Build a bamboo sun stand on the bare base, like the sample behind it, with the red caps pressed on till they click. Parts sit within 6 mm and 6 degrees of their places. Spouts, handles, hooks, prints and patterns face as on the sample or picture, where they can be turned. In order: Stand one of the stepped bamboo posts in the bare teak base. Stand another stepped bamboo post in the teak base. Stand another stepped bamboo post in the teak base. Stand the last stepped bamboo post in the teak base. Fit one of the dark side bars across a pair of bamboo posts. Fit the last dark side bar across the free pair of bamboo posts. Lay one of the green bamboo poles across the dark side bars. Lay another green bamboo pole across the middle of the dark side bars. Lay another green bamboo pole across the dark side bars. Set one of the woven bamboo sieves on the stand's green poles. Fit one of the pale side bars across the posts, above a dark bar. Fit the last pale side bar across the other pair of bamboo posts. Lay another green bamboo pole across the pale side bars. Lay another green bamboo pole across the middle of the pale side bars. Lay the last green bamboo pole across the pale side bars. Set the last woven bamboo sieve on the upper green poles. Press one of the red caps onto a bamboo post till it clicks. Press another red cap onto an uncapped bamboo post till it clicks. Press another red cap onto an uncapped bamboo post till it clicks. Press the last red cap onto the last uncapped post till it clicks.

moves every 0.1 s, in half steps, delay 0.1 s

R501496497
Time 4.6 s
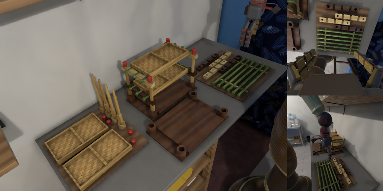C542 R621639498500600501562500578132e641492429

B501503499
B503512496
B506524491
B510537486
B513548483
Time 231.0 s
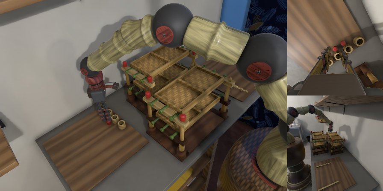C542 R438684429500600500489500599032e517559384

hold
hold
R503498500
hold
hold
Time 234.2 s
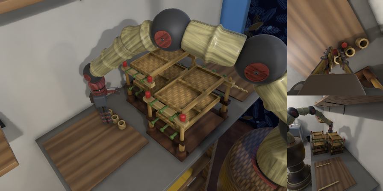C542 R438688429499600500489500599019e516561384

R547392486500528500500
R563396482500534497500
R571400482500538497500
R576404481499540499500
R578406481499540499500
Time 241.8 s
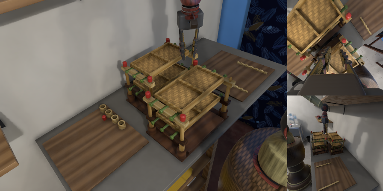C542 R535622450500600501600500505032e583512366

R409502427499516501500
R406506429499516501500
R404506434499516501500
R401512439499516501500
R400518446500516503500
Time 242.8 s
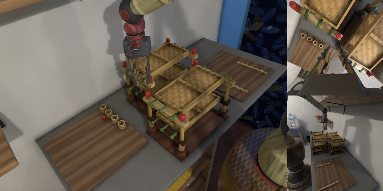C542 R485631423501600501597500477032e562517365

R406566511500518503500
R410568516500518503500
R412570520500518503500
R413572524501516504500
R414574529501516504500
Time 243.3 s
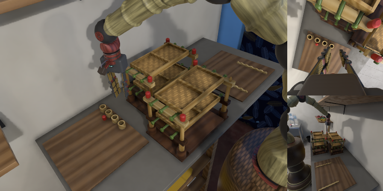C542 R461648426501600500592499462032e541530374

R417576529503516503500
R418580530501516501500
R423582529500514503500
R427586530500514503500
R441588525501512504500
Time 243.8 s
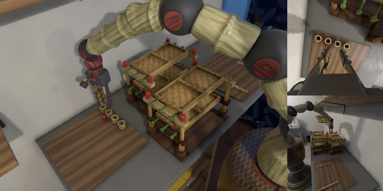C542 R439668433501600500587499450032e522551383

R454584521503510503500
R476568512
R493546507
R503522503
hold
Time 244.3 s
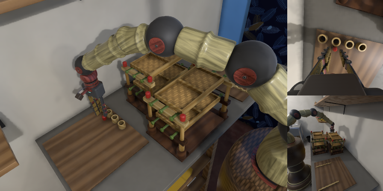C542 R431685436500600501584500445032e512568388

hold
hold
hold
R504498502
R506496503
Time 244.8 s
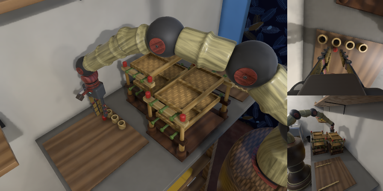C542 R431686437500600501584501445032e512569388

hold
hold
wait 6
R504494499
hold
hold
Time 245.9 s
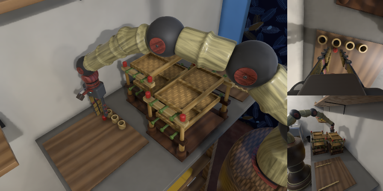C542 R431686437500600501584501445032e512569388

hold
R504506499
R504516499
R504526499
R503524500
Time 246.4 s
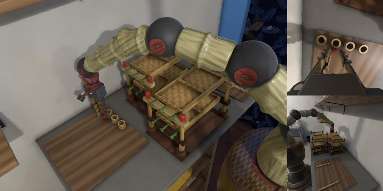C542 R431688437500600501584501445032e512569388

R503522500
R503516500
R503508500
hold
hold
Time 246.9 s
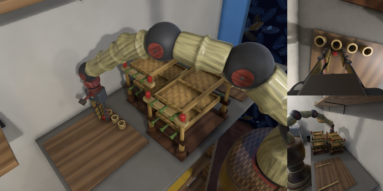C542 R431693437500600501584501445032e511573389

R504496499499500501476
hold
hold
hold
hold
hold
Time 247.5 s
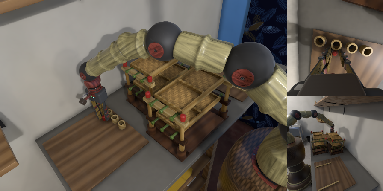C542 R431693437499600500584501445025e511573389

hold
hold
hold
hold
R503486500
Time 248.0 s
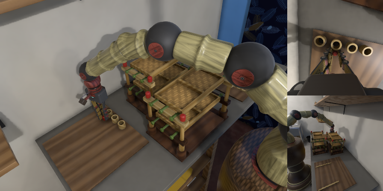C542 R431693437499600500584501445019e511573389

R503468500
R507442499500498500500
R516418493500492500500
R534404487500484500500
R554402479500474500500
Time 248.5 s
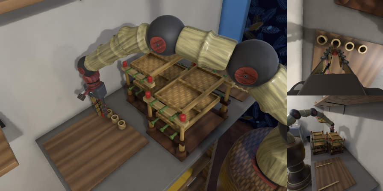C542 R432684437499600500585501447019e514566388

R573408472499466499500
R582414470499462499500
R584418470500462497500
R587420470500462497500
R589420471499462496500
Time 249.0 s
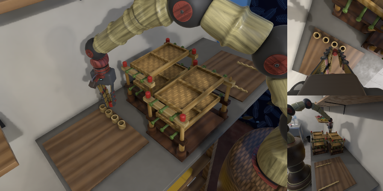C542 R449662430498600501596502472018e529543380

R588420474497460497500
R590420479499460499500
R590420481499462499500
R592420484499462499500
R594420489499460496500
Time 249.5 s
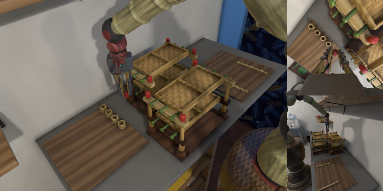C542 R470643424498600501600502505018e549525371

R598426493500460497500
R602434497500460497500
R608446500499460499500
R612458502499460499500
R616468503499460499500
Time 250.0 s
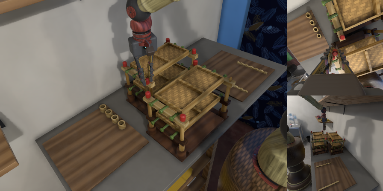C542 R494627422498600501592501539018e569514361

R620478505500458497500
R621484506500458497500
R621488506500460497500
R621490506500460497500
R621494506500460497500
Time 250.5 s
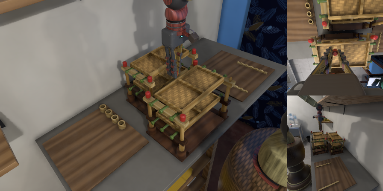C542 R523622423498600501573501568018e586509350

R621498506500460497500
R621500506500460497500
R623502508500460497500
R621506509500462497500
R616512512500464497500
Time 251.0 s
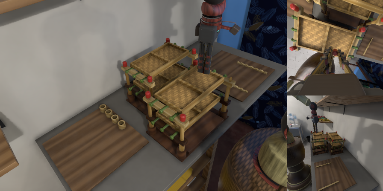C542 R552622424498600500546501589018e596508340

R604520514500466497500
R582528517500474497500
R553530516500486497500
R528522512
R511510506
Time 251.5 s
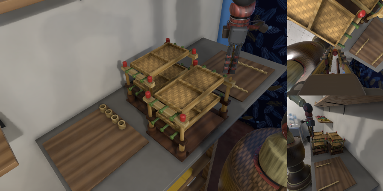C542 R575627428498600500523501597018e597509339

Re500506497
hold
hold
hold
hold
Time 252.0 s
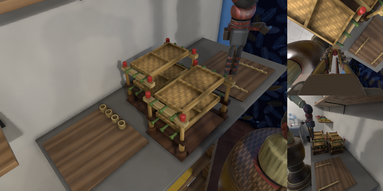C542 R576629428499600500523500597018e597509339

hold
hold
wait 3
R500498497
hold
hold
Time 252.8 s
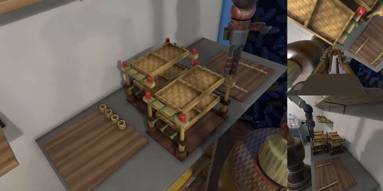C542 R576629428499600500523500597018e597509340

R501498499
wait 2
R510510496
R519522493501500499500
R517530492
R510528496
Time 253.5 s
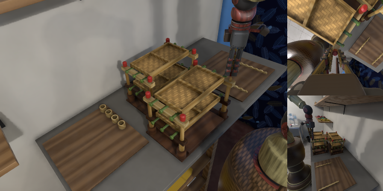C542 R577632428499600500523500597018e596510340

R503526497
R500524497
R499522496
R500522494
R502522493
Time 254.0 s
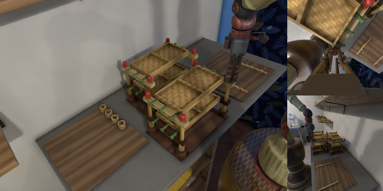C542 R578637428500600501523499597018e596510342

R503522494
hold
hold
R502506496
R500496497
R501492499
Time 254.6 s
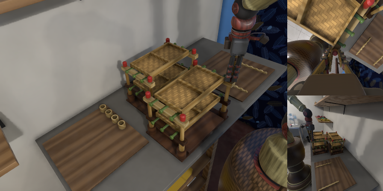C542 R578637427500600501523499597018e596510343

hold
hold
hold
hold
hold
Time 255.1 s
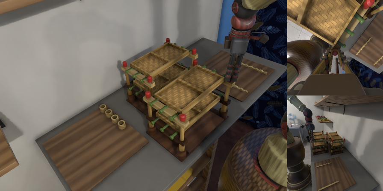C542 R578637428500600501523499597018e596510342

R501500499
R501502499500500500510
R501502499500500500508
hold
hold
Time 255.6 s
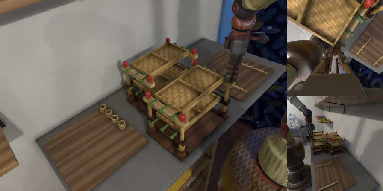C542 R578637428500600501523499597019e596510342

hold
hold
R501496499
R502482496
R503464494500500500533
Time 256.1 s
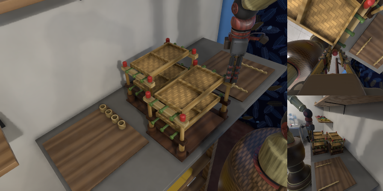C542 R578638428500600501523499597027e596510342

R512438486
R523424475
R541424456
R556438439
R561456431
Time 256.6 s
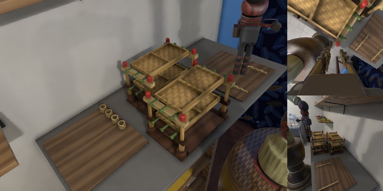C542 R583623421500600501523499597039e598509330

R557468435
R544480450
R531488468
R516494485497500500500
R507498496
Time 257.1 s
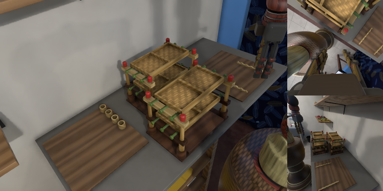C542 R594617409499600502523499597060e598511311

hold
hold
hold
hold
hold
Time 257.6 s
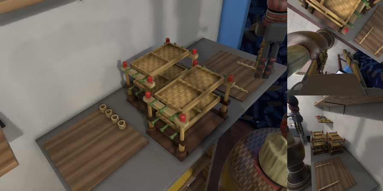C542 R594617409499600501523500597060e598511311

hold
hold
hold
hold
hold
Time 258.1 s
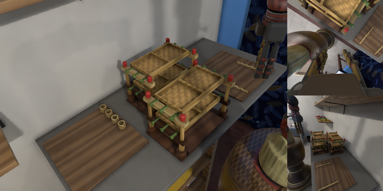C542 R594617409499600501523500597060e598511311

done
